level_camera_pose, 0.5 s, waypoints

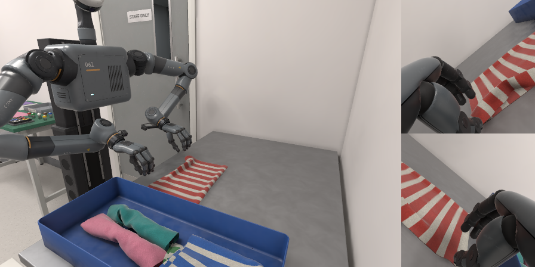R -207 394 731, 35 92 -16, 84 -38 -39, 30, tips 16 24 124, 26 70 125, 6 70 125, -15 70 121. L -91 395 944, 37 90 -24, -75 44 49, 29, tips 17 -24 123, 26 -70 125, 6 -70 124, -15 -70 121. Base. Camera 1260, 0 32 95, 100 0 0
R448598433535592484584462461030t500500500i500500500m500500500r500500500 L477599486537590476425544549029t500500500i500500500m500500500r500500500 B500500500

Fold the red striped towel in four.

R456602431515599494589483457028t500501500i500499500m500499500r500499500 L485599479513599493412515544038t500506500i500496500m500495500r500495500
